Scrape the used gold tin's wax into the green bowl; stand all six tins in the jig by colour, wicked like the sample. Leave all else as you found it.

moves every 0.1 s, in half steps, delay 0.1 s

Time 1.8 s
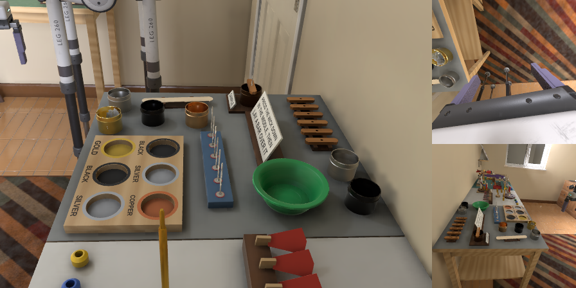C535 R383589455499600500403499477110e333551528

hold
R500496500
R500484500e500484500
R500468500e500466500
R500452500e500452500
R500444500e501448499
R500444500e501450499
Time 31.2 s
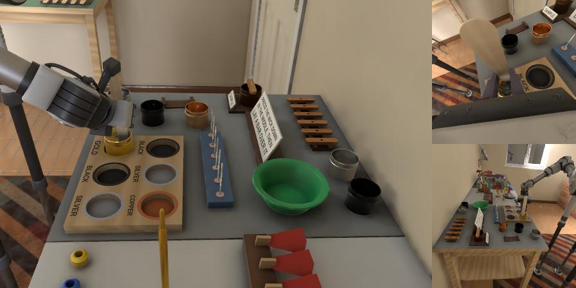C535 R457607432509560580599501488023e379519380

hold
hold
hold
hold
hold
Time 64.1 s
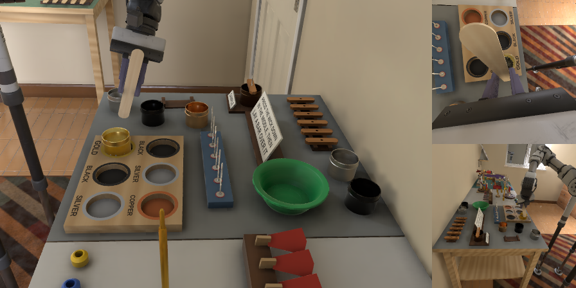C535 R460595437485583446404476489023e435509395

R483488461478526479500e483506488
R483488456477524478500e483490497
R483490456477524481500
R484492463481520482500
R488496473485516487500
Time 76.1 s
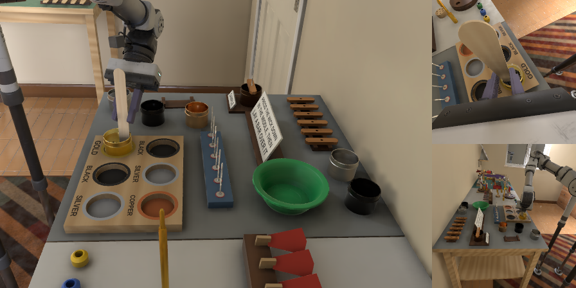C535 R458607428485569429402499520023e445517398

hold
hold
hold
hold
hold
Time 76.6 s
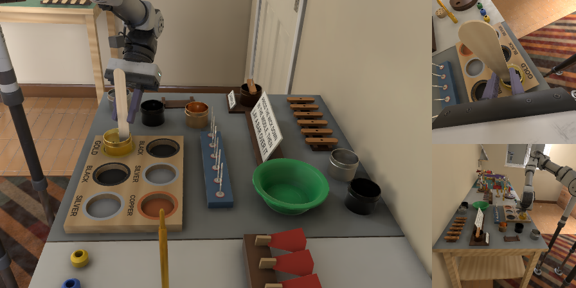C535 R458607428485569429402499520023e445517398

hold
hold
hold
R501482499
R501462499
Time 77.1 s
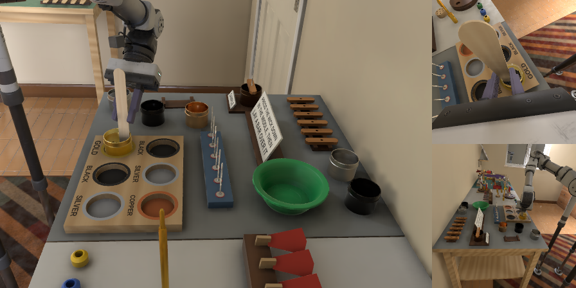C535 R458607428485569429402499520023e445517398

R500438500
R500430503
R506446516504496504500
R513476529508490509500
R514498533514484515500
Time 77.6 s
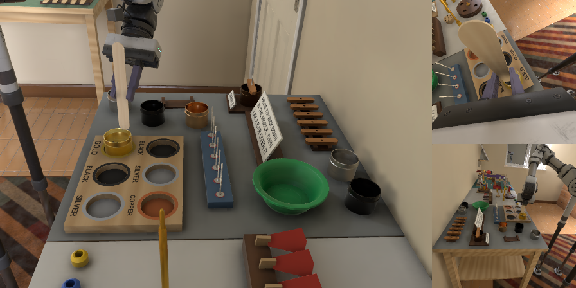C535 R459593430486570430402498518023e439507398

R512506530519478518500
R509508527522476521500
R510508529523474522500
R512510530523474522500
R513512532523474522500
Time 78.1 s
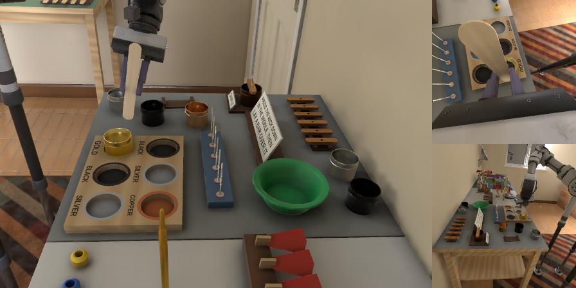C535 R462594438486579440402480496023e440510398

R513514534525476521500
R513514537525476521500
R511514539522474521500e514536495
R511514539522474521500
R513514537522474521500
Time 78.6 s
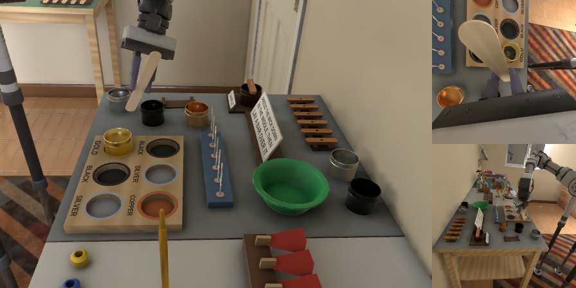C535 R465598447482587454411465469023e442517396

R511516536523476522500
R511516536523476522500
R511518539523476522500
R511518539522474521500
R511518536522474521500
